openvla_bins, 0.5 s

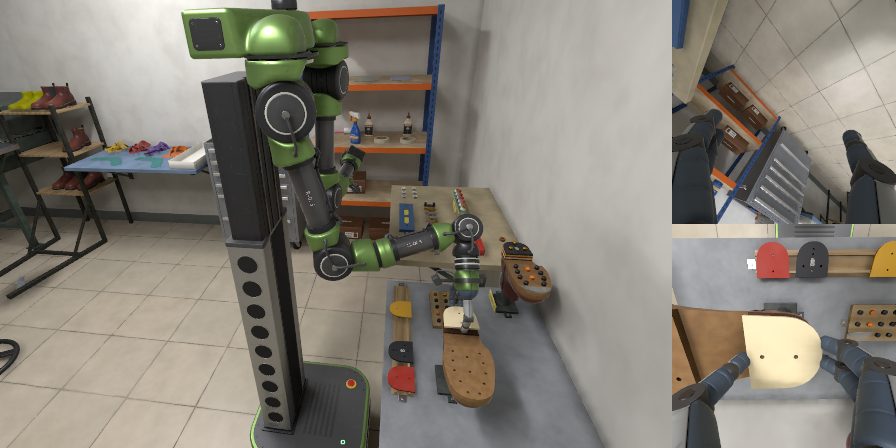R 333 245 962, 4 88 48, 7 -48 87, 73, tips 0 -45 145, 12 45 146, -12 44 146. L 45 -125 1681, 9 54 84, -78 56 -28, 126, tips 0 75 145, 12 -74 147, -12 -74 147. Base. Camera 1703, -3 -88 -48

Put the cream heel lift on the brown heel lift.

128 135 132 128 128 128 118 128 128 128 128 128 128 128 128 128 128 128 128 128 128 128 255 128 128 128 128 128 128 128 128 128 128 128 128
